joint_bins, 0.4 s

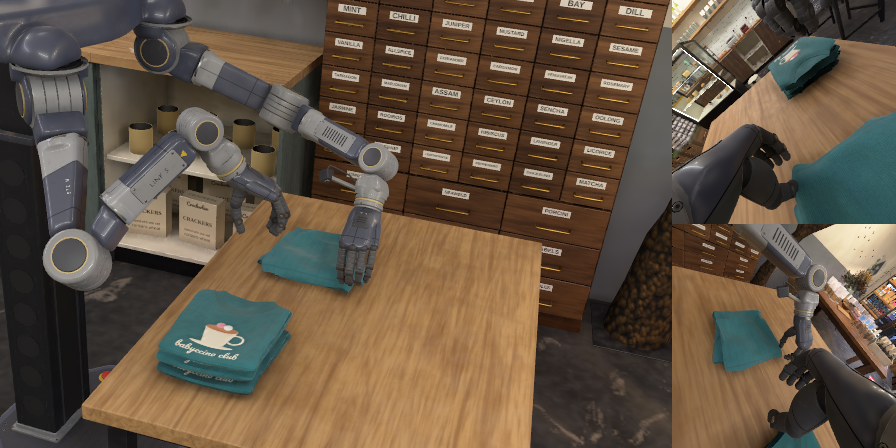R joints 44 46 -63 119 46 -92 13, 434 -100 962, 0 1 -100, 81 59 1, 44, tips 15 17 124, 21 76 125, 4 76 125, -13 77 122, -28 79 109. L joints 8 70 -73 36 100 -68 -72, 602 -1 845, 0 -1 -100, -2 100 -1, 29, tips 15 -25 125, 21 -68 125, 4 -69 125, -12 -69 122, -27 -71 110. Torso joints 569. Base. Camera 883 -1366 1642, -20 87 -44, 96 27 9

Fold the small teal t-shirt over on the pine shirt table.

128 128 128 128 128 128 128 116 128 128 128 128 128 128 128 128 128 128 128 128 128 128 128 128 127 128 127 128 128 127 76 128 128 128 128 128 128 128 128 128 128 128 128 128 128 128 128 128 128 128
